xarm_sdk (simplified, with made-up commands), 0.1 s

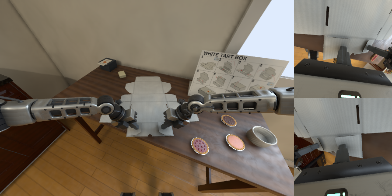R 371 -88 23, 0 50 -87, 1 -87 -50, 0. L 368 56 23, 1 -50 -87, 2 -87 50, 0. Base. Head 0 46. Camera 119 0 495, 70 0 -72, 0 -100 0
right.set_servo_cartesian([370.6, -87.6, 23.1, -149.9, -0.1, 0.6])
right.set_gripper_position(0)
left.set_servo_cartesian([368.3, 56.4, 23.4, 150.2, -0.2, 1.2])
left.set_gripper_position(0)
base.move(0.0, 0.0, 0.0)
head.move(0.0, 45.8)

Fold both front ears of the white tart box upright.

right.set_servo_cartesian([375.6, -94.4, 39.2, -151.4, -0.1, 0.6])
right.set_gripper_position(1)
left.set_servo_cartesian([373.4, 64.7, 39.0, 151.7, 0.3, 1.2])
